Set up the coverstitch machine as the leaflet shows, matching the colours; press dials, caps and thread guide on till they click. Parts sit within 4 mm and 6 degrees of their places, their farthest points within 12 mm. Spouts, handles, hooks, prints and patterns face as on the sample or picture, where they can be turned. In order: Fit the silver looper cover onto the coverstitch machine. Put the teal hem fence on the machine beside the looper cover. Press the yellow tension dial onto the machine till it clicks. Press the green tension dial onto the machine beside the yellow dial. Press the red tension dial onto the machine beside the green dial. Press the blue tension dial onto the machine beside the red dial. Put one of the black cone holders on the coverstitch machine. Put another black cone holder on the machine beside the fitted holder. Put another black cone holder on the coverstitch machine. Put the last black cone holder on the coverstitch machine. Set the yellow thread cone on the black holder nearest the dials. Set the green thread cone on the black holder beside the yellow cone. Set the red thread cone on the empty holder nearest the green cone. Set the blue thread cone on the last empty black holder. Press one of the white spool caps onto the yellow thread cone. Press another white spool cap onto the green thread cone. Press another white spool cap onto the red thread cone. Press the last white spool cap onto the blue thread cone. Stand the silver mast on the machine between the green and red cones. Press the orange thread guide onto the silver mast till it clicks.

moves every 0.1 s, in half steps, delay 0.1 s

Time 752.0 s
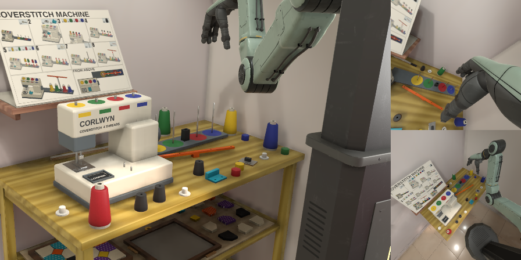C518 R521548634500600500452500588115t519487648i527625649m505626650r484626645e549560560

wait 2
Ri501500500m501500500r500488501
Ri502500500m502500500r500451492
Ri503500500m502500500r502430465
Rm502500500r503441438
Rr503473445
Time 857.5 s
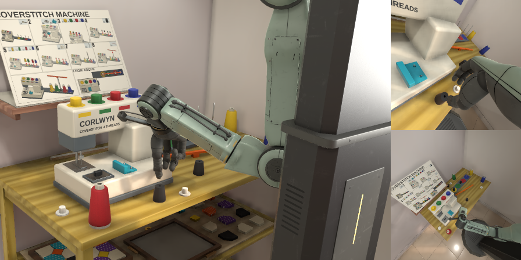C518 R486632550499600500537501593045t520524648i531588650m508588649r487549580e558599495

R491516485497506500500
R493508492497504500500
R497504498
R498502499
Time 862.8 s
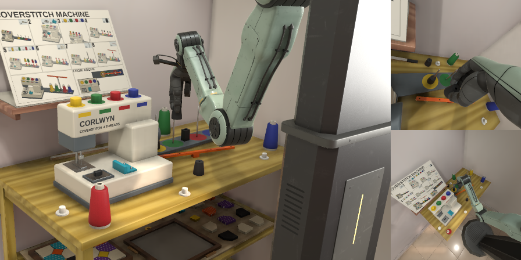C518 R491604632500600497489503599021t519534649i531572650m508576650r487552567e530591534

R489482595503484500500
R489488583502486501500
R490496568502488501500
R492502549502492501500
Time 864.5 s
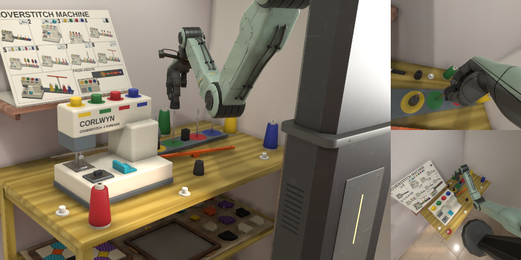C518 R488604658501600498474502597021t519534649i531572650m508576650r487552567e527578556

R500516500
R500518500
R500524500
R500534500
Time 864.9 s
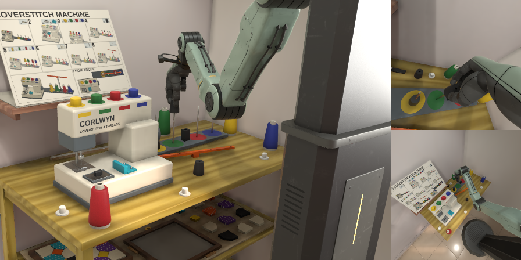C518 R487608658500600498474502597021t519534649i531572650m508576650r487552567e527579555

R500550500
R500562500
R500572500
R500574500
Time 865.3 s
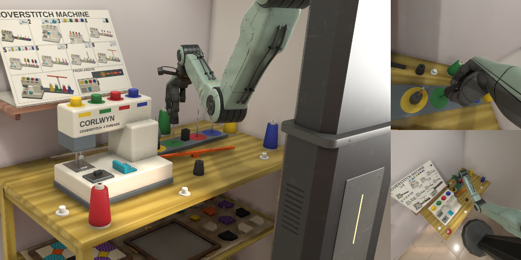C518 R488620658501600498474502597021t518534649i531572650m508576650r487552567e528581553

R501572498
R501564498
R500548500
R498530499
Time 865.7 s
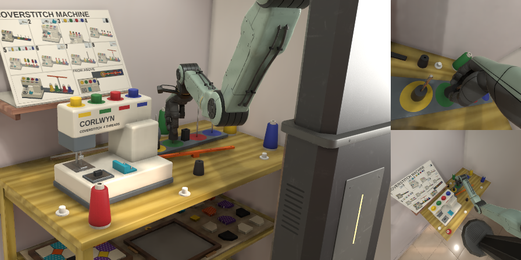C518 R488635658501600498474502597021t518534649i531572650m508576650r487552567e529583551

R498516499
R500510500
R500504500
hold
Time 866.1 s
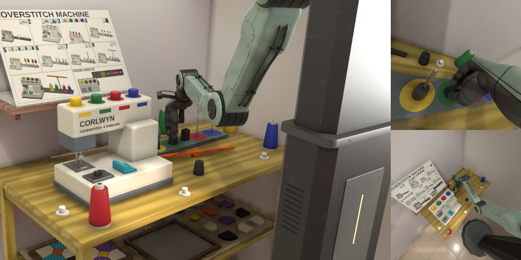C518 R488639658500600498474502597021t518534649i531572650m508576650r487552567e529583550

hold
Rt501508498i499496499m500496499
Rt501500500i500499500m500499500
Rt500499500i500501500m500501500
hold
Rt500500499i500501500m500501500
Rt500499500i500501500m500501500
Rt500495500i500506500m500505500r500500501
Rt501492500i500513499m500510499r500498505
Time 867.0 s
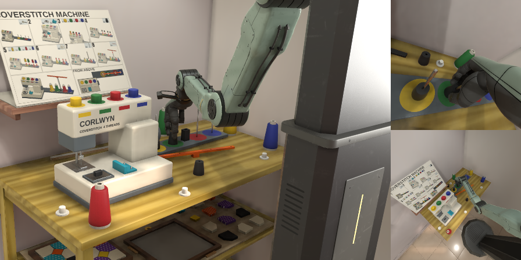C518 R488639658500600498474502597026t518531649i531574650m508578650r487552567e529583550

Rt501494500m500509500r500499506
Rt501498500i500506500m500504500r500499506
Rt500501500r500499506
Rr500498505
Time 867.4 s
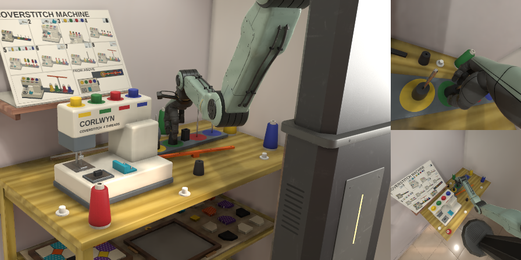C518 R488639658500600498474502597043t519525649i531586650m508587650r487551573e529583550

Rt500501500r500498504
hold
Rr500500502
Rr500500501
R500494500
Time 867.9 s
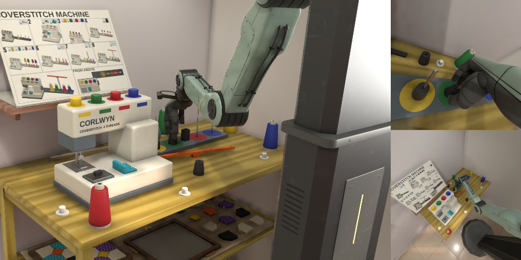C518 R488639658500600498474502597041t519526649i531586650m508587650r487549580e529583550

R500484500
R500464500
R500442500
R500420500
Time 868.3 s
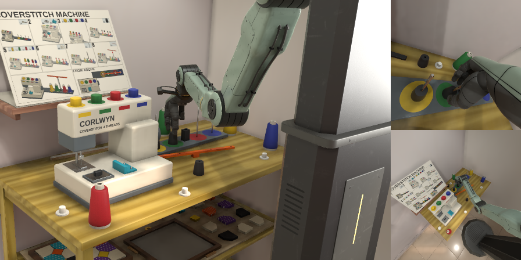C518 R488633658500600499474501597041t519526649i531586650m508587650r487548580e529583550

R500404500
R497406500498498499500
R494422501497496500500
R480452502499490502500
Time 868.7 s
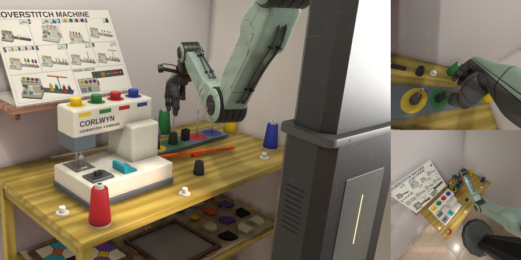C518 R487614658500600499473501596041t519526649i531586650m508587650r487548580e528581553

R461482505500478500500
R444504507498468499500t500498500i500502500m500502500
R437508509500464500500
R433510508500464500500
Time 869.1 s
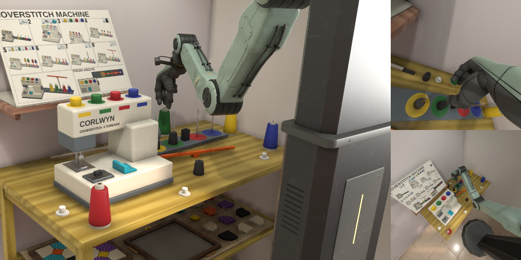C518 R476610660501600498452502588044t519525649i531588650m508588650r487548580e524575559

R431512507500464500500
R433512508502464501500
R434514507500462503500
R439512506500466503500
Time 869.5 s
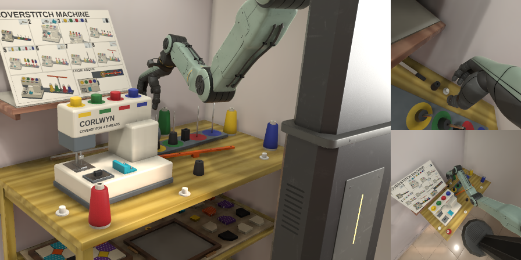C518 R461613661502600498429503571045t519524649i531588650m508588650r487548580e519567566

R448508508502472501500
R461506505502478501500
R473504502500486500500
R486504502500492500500
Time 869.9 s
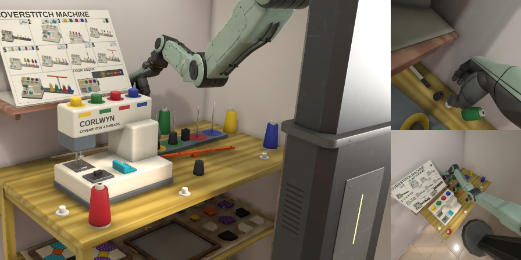C518 R452615662502600499419502558045t519524649i531588650m508589650r487548580e515560571

hold
R500500500
hold
hold
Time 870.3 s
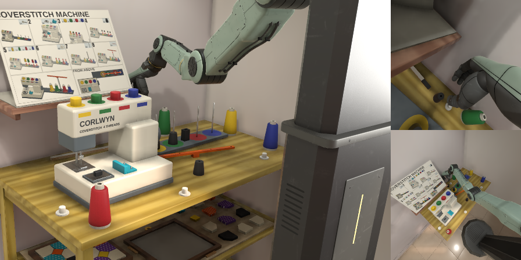C518 R451615663502600499417502556045t519524649i531588650m508589650r487548580e514558572

R500504500
R500516500e501518498
R500532500e501536498
R500546500e501544498
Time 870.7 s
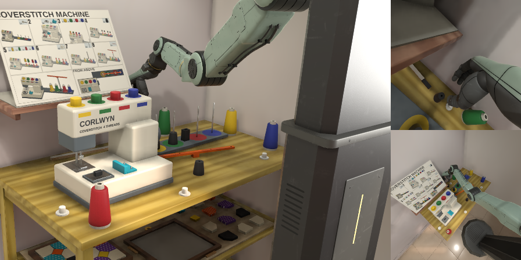C518 R451618662502600499418502557045t519524649i531588650m508589650r487548580e514560572

R499552502e500542500
R500550500e500542500
R500542500e501542498
R500538500e501542498
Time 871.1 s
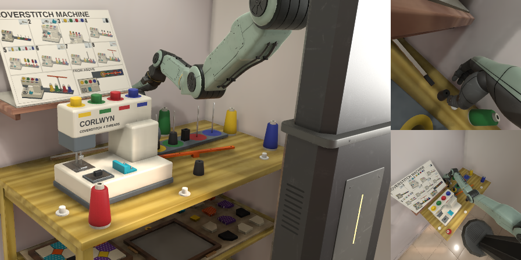C518 R451629663502600499418502557045t519524649i531588650m508589650r487548580e514569572

R500534500e501542498
R500522500e501538498
Re501518498
hold
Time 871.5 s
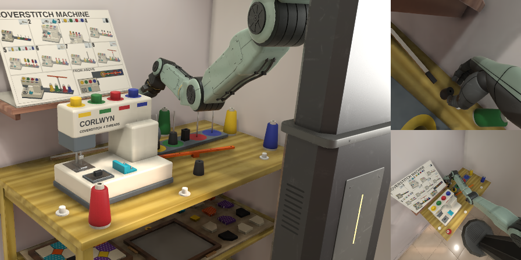C518 R451635663502600499418502557045t519524649i531588650m508589650r487548580e514578572

hold
hold
hold
R500512500
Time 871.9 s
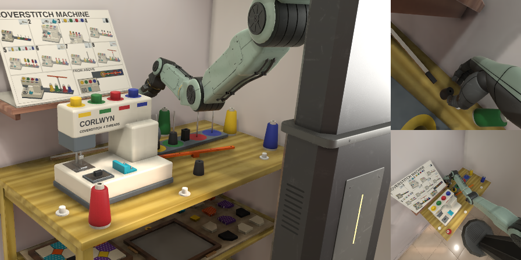C518 R451635663502600499418502557045t519524649i531588650m508589650r487548580e514579572

R502520501499500502500
R502526501
R500528500
R500528500
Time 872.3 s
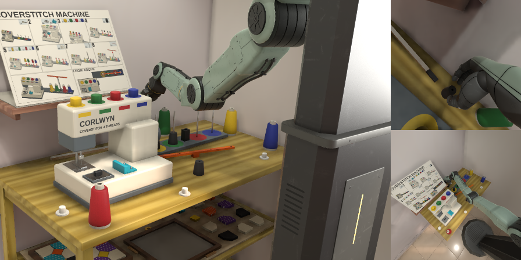C518 R451640663501600498418502557045t519524649i531588650m508589650r487548580e514578573

R500522500t500503500i500498500m500499500
R500512500t500506500i500495500m500495500
R500506500i500495500
Rt500505500i500494500m500495500
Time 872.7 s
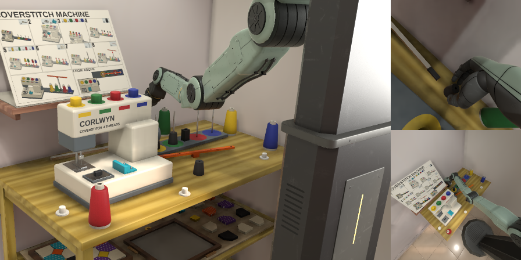C518 R451644663501600498418502557038t519528649i531585650m508586650r487548580e514578573

Rt500504500i500494500m500495500
Rt500504500i500494500m500495500
Rt500504500i500494500m500495500
Rt500504500i500494500m500495500
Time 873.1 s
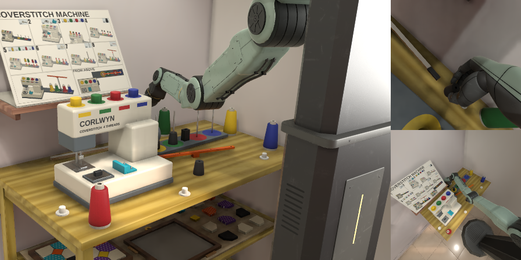C518 R451644663501600498418502557027t519533649i531578650m508579650r487548580e514578573

Rt500499500i500499500m500495500
Rt500502500i499498500m501500500
Rt501508498i499496499m500499499r500500499
Rt501514497i499493498m500497498r500500496
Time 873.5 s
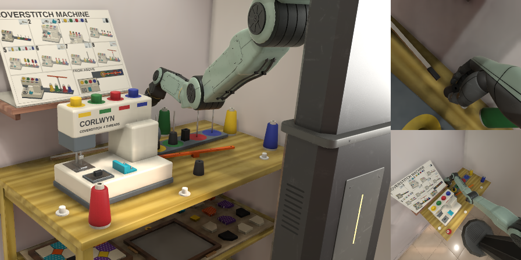C518 R451644663501600498418502557024t519533649i531576651m508577650r487548580e514578573

Rm499495498
Rt501513497i499492498r500500496
Rm500495498r500500497
Rt502513497r500500497
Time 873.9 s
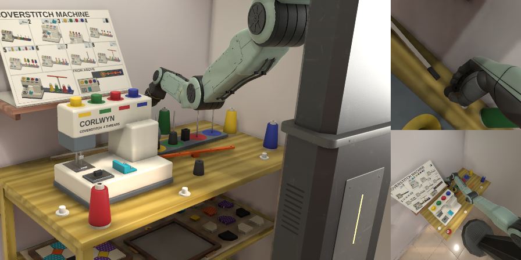C518 R451644663501600498418502557022t519534649i531575651m508577650r487549575e514578573

Rr500500497
Rt502514496m500494498r500501497
R501496498r500501497
R501490498r500501497
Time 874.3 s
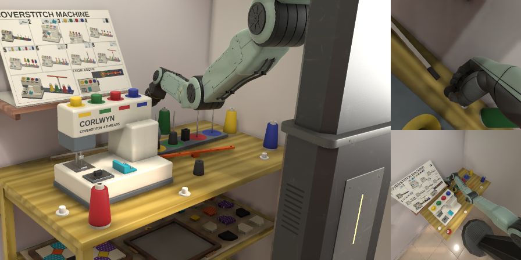C518 R451644663501600498418502557022t519535649i531575651m508577650r487549571e514578573

R500482500i498491497r500501497
R502476501
R506474502500502500500r500502499
R512474504500504500500
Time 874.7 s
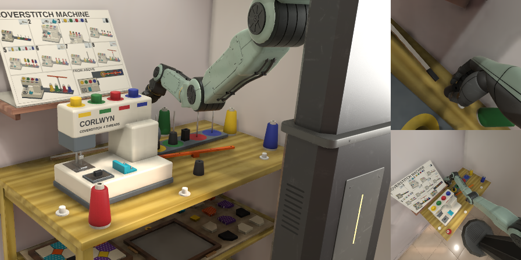C518 R452639663501600499418502557022t519534649i531575650m508576650r487551568e515579572

R524470508500506500500
R539464512500510500500t502515496
R556458516500514500500t503516496
R568452520500518500500m499493498
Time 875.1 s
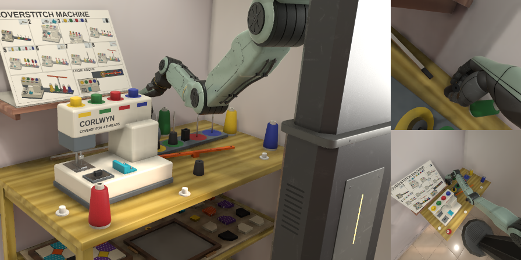C518 R458632665501600499421501562022t519534649i531575650m508576650r487552568e517581572

R577446524500520500500
R582444525498520499500
R582440528498520499500
R582438528498522499500
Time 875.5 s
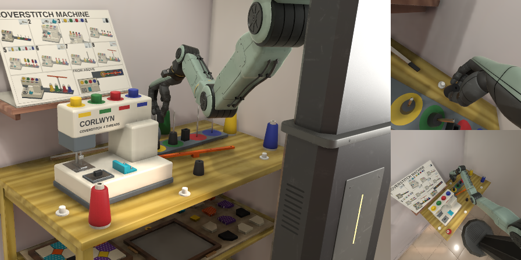C518 R478618671500600499433501574022t520534649i531575650m507576650r487552568e526583573

R583442527498522499500
R584444525500522500500
R586446526500522500500
R583452527498520499500
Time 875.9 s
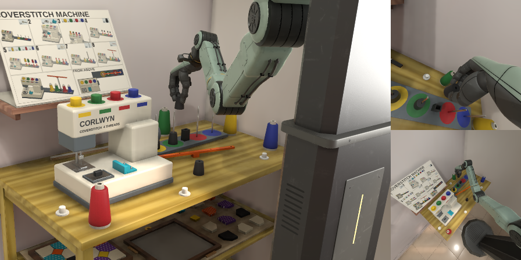C518 R497606677500600499447501585022t520534649i531575650m507576650r487552568e533581577

R567470522498516499500
R549490515498512499500t501516495i499491497
R533500510500508500500
R519502508500504500500
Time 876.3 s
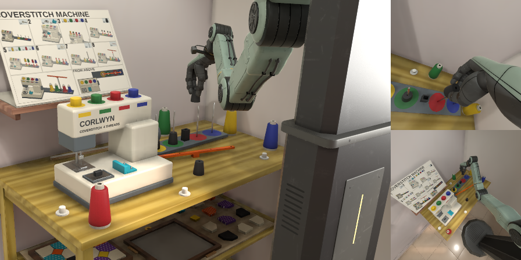C518 R508602680500600498455502589022t520535648i531575650m507576650r487552568e537579579

R512504504
R506502502501502498500
R503500500
R500500500
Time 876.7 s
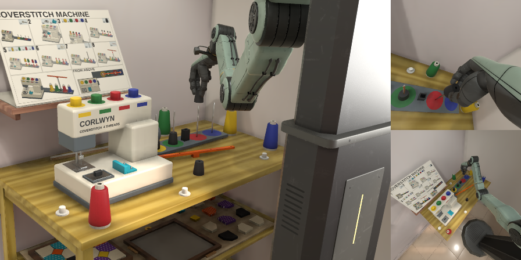C518 R511602681500600498457502590022t519535648i531575650m507576650r487552568e538579579

hold
hold
hold
R501506498
R501512498
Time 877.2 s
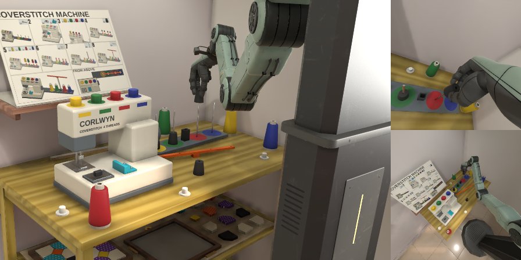C518 R511603681500600498457502590022t519535648i531575650m507576650r487552568e538579579

R501516498503500500500
R498518499
R498520499
R500520500
